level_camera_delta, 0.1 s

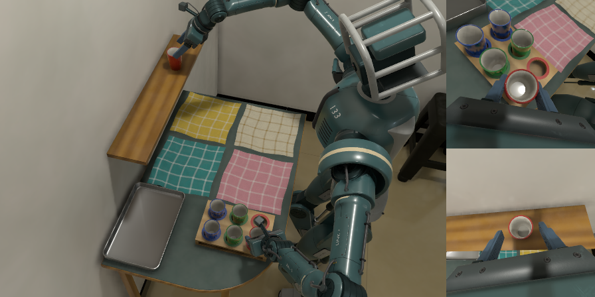R -140 892 1171, -63 77 8, 10 -1 99, 73. L 137 1215 601, -24 77 60, 93 1 36, 55. Base. Camera 2064, 2 78 62, 100 -2 0

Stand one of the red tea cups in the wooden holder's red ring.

R493513500 L499510500500500500496 B500500500
